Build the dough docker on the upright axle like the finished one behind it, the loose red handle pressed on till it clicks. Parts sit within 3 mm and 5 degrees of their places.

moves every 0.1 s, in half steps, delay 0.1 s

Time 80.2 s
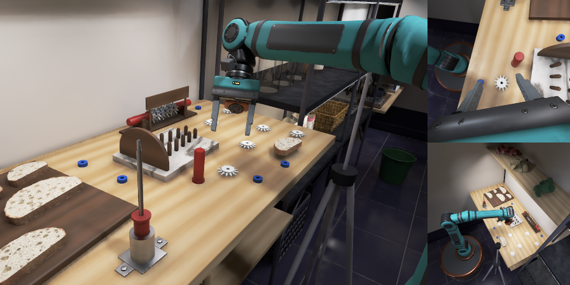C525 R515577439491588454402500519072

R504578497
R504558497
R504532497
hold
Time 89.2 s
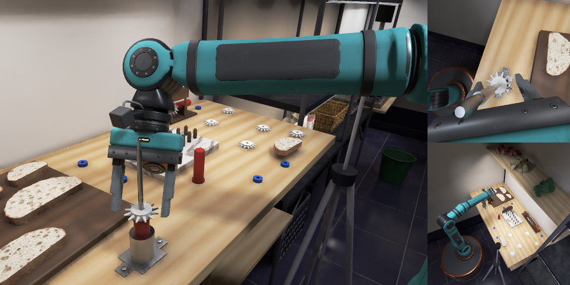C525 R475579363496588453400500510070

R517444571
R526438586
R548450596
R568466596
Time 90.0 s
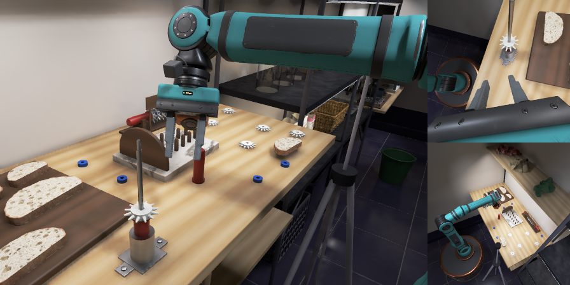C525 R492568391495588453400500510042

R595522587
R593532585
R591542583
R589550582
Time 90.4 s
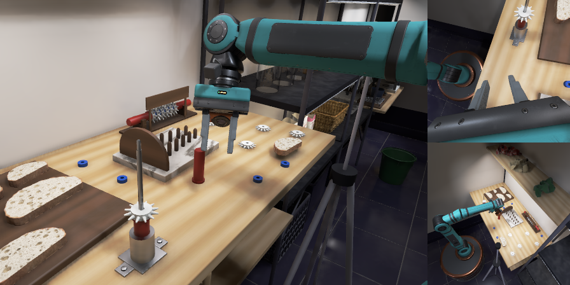C525 R508572406495588453400500510042

R588556580
R586560578
R584562574502500500500
R577562569
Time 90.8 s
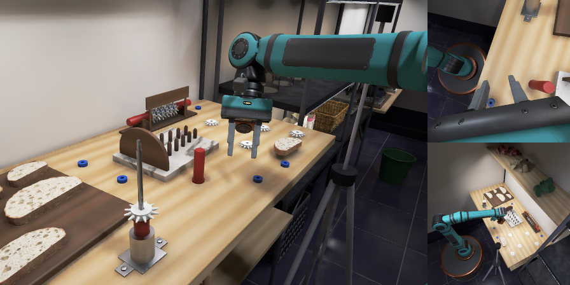C525 R524583422495588453401500510042

R566554558
R551542545
R531524525
R515510510
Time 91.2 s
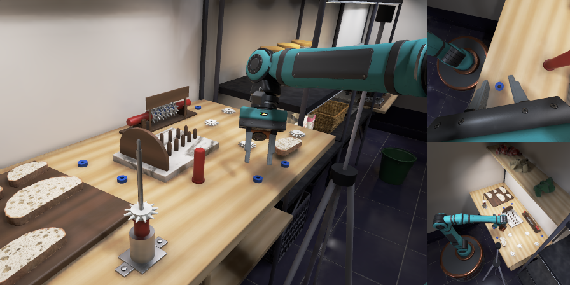C525 R534591431495588453401499510042

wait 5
R500498498
hold
hold
R502516496
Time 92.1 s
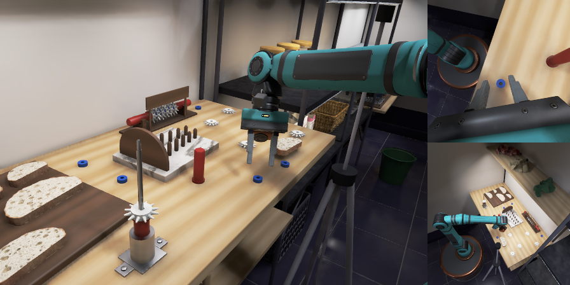C525 R534591431495588453401500510042

R502534496
R500548496
R500548498
R500538498
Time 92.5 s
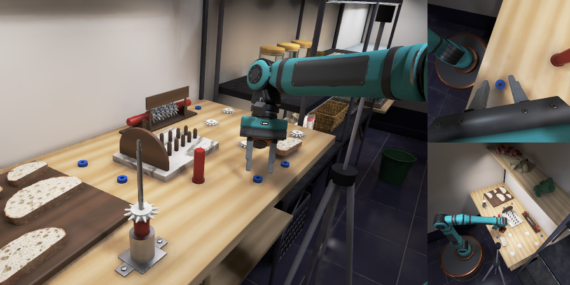C525 R534597431495588453400500510042

R502526500
R502512498
hold
hold
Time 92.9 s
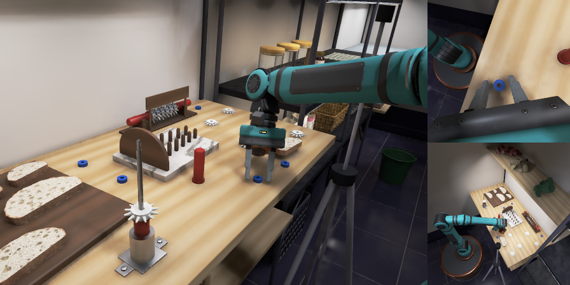C525 R534602431495588453401500510042

R502498498500500500460
R502498500500500500460
R502498500500500500462
hold
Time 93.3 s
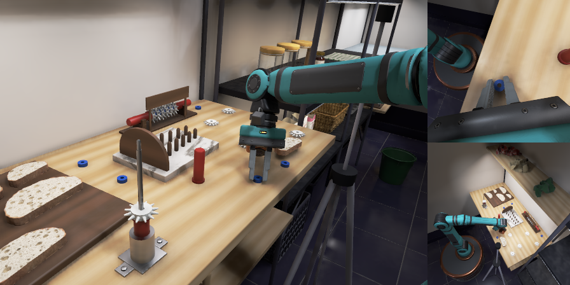C525 R534602431495588453401500510022

R500498498
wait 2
R497472494
R493444489
R479418470
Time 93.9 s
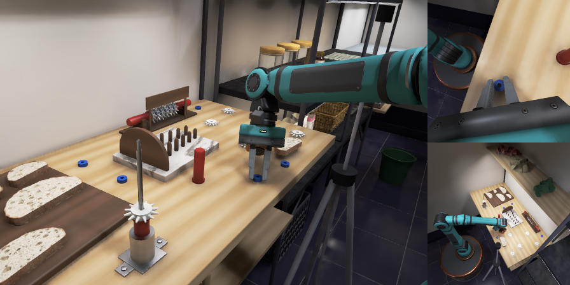C525 R533598430495588453401500510021

R463410450
R445412429
R433418418
R429426413
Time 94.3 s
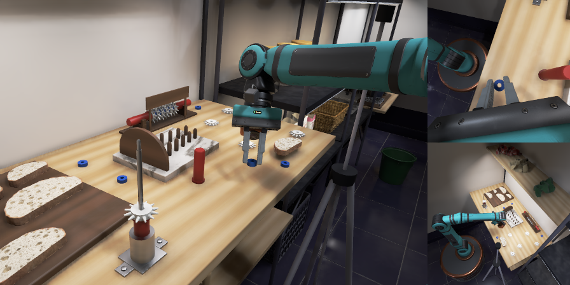C525 R526585422496589454400500510021

R427428411
R427430411
R427428411
R427428413
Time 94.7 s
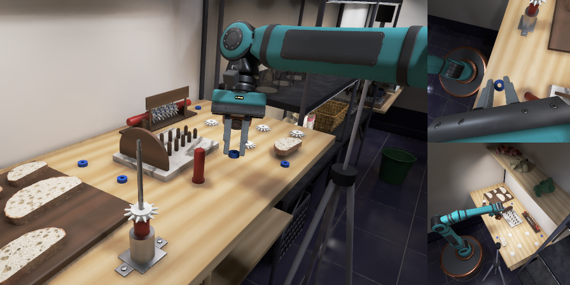C525 R514573407496589454400500510021

R427430413
R425430411
R425430411
R425428411
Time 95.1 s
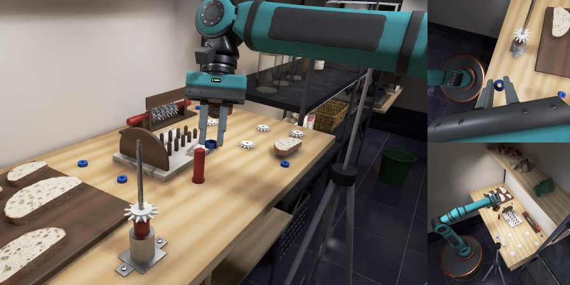C525 R501561392496589454400500510021

R427428413
R427430413
R427432413
R429444417
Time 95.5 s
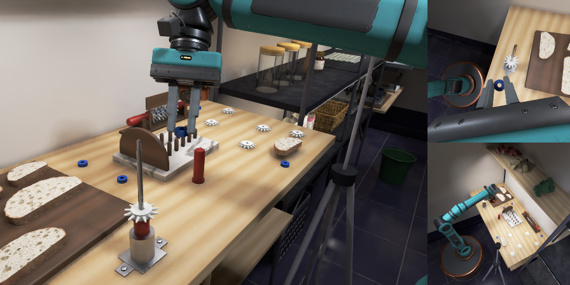C525 R488549377496589454400500510021

R436460422
R447488437
R463508453
R479516474
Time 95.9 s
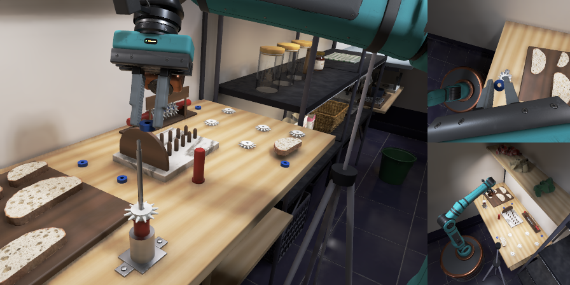C525 R477543364496589454400500510021

hold
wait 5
R502498502
hold
hold
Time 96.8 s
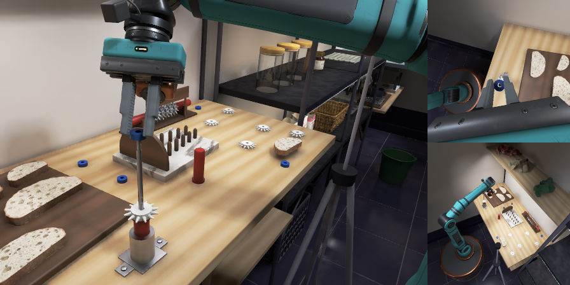C525 R475545362495588453401500510021

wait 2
R504502500
R504506500
R504510500
R502510500
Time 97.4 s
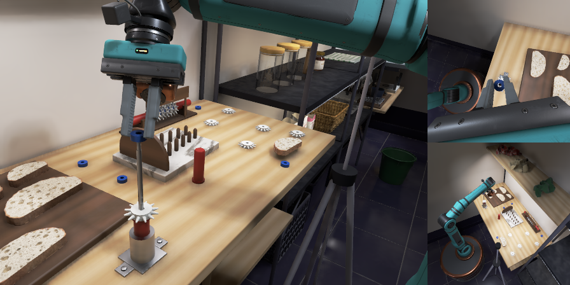C525 R475546362495588453401500510021

R502512500
R502512500
R502512500
R502510500
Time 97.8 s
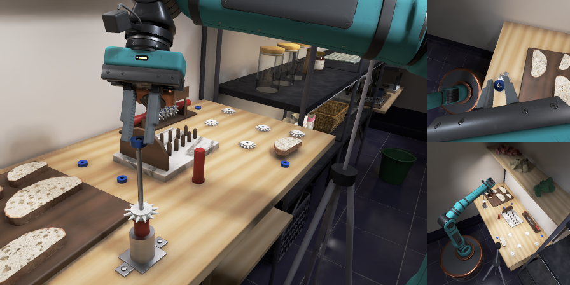C525 R475549362495588453401500510021

R502510500
R502508500
R502506500
hold
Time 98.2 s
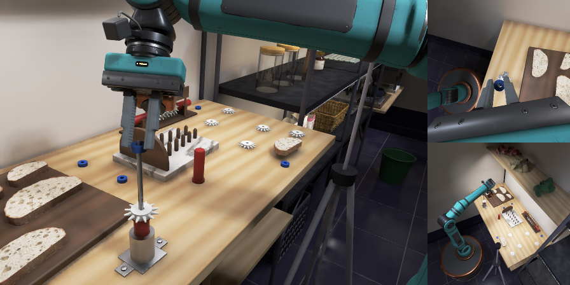C525 R475550362495588453401500510021

hold
hold
R502522500
R502550500
R502580500
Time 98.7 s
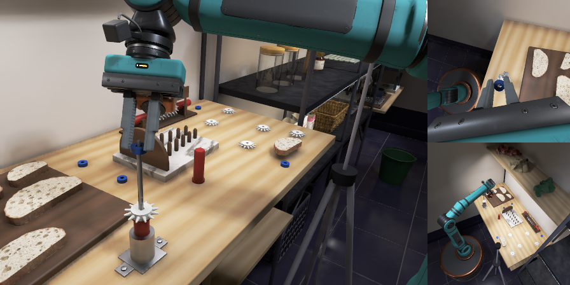C525 R475551362495588453401500510021

R502592500
R504594500
R504588500
R502566500
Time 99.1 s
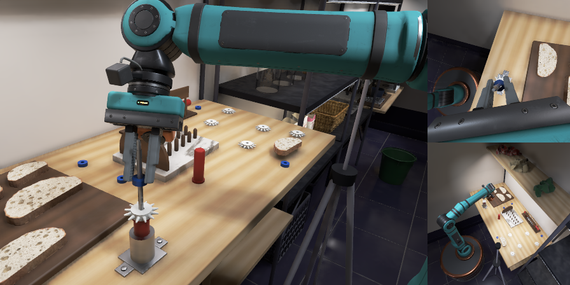C525 R475567362495588453400500510021

R502544502
R502522502
R502508500500500500519
R502500500
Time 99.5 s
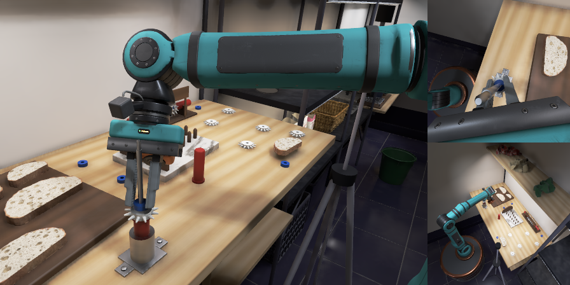C525 R475576362495588453401500510021

hold
hold
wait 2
R504480522
R507462546500500500532
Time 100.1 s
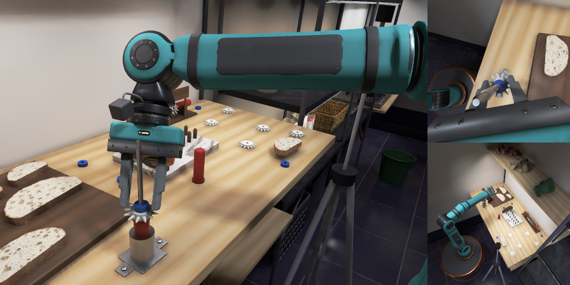C525 R475577362495588453400500510040

R512444579500502500500
R514438601500504500500
R520452619500508500500
R522470628500512500500
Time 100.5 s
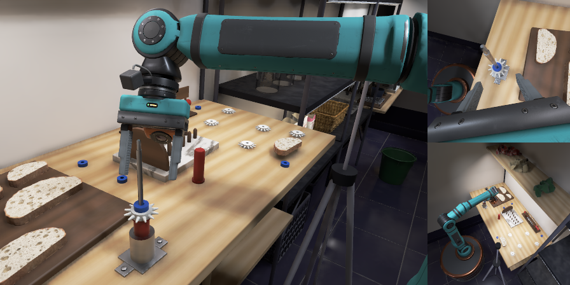C525 R477567379494588453401500512072

R526488634500514500500
R528496637502516500500
R527498637502516500500
R526500638502516500500
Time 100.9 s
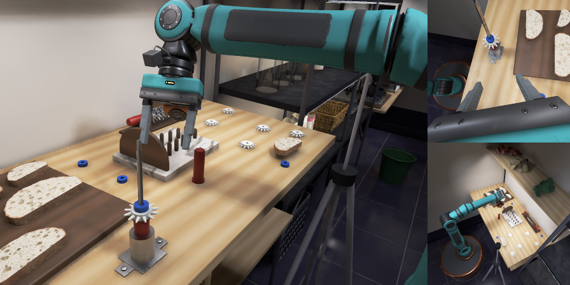C525 R481565402490588454402500521072

R527500635500516500500
R528500635500516500500
R528502635502516499500
R527506636502518499500
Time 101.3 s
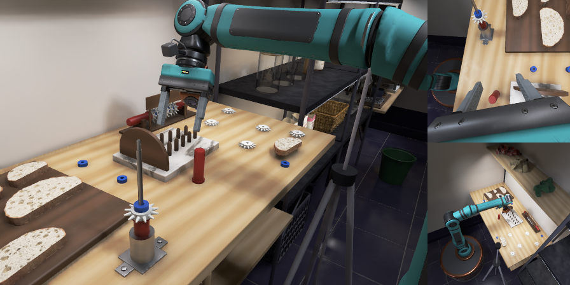C525 R485565423486588454404500529072

R527512636502518499500
R526516637500518500500
R526520636500516500500
R525524635502516499500
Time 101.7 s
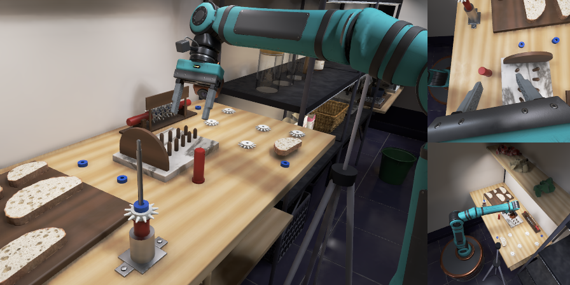C525 R490568450481588456408500540072

R525530631502516499500
R525534630502516499500
R524538629501516502500
R525542629503518501500
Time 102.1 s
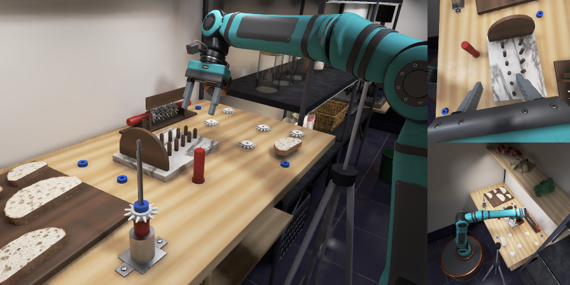C525 R494573470478588458412500548072

R524544629502518499500
R524542627502518499500
R524544627500516500500
R524542626500516500500
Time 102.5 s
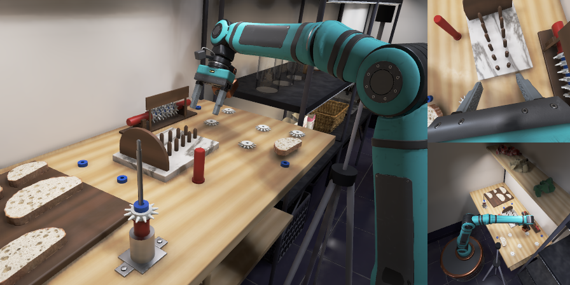C525 R498582496473588461418500558072

R524542625500516500500
R524540619502516499500
R520534601503514500500
R517524577503510500500
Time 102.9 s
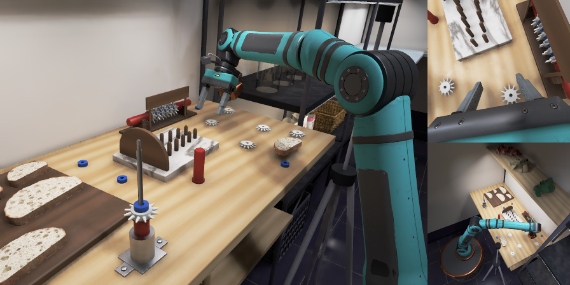C525 R502589517470588464424500565072

R511512543
hold
hold
R500496497
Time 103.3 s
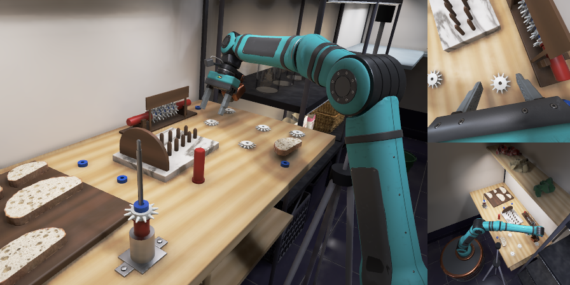C525 R504591523469588465425500567072

hold
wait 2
R499496496
hold
R500496494
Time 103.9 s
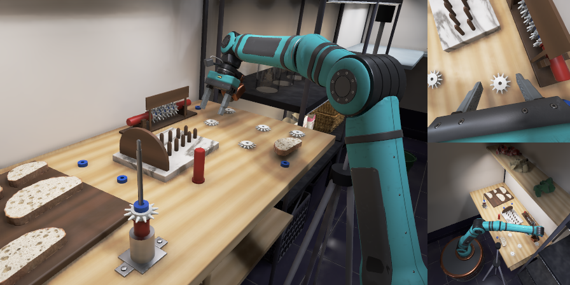C525 R503591523469588465425500567072

hold
hold
hold
R500514497
R500532497
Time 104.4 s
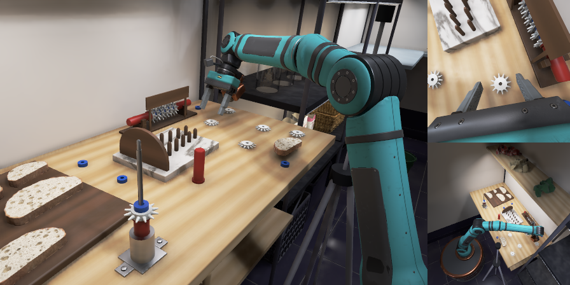C525 R503591523469588465425500567072

R502546496
R502546496
R502536496
R501524499500500500500
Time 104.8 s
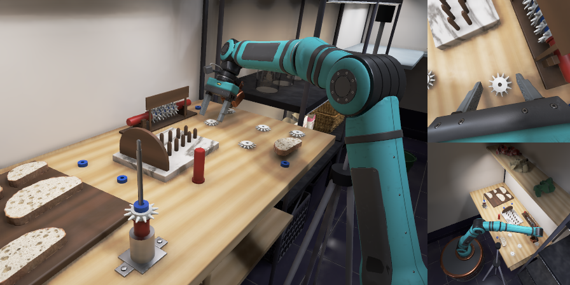C525 R503599523469588465425500567072

R501512499
hold
hold
R500496497500500500460
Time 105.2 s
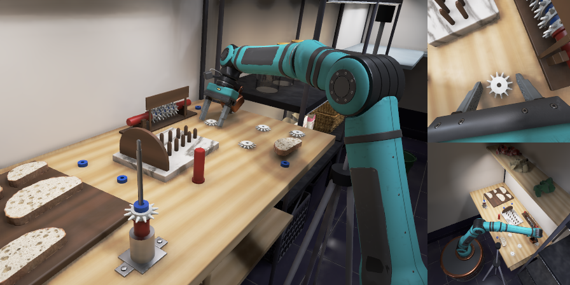C525 R503602523469588465425500567072

R500496497500500500460
R500496497500500500460
R500496497500500500490
R500496497500500500490
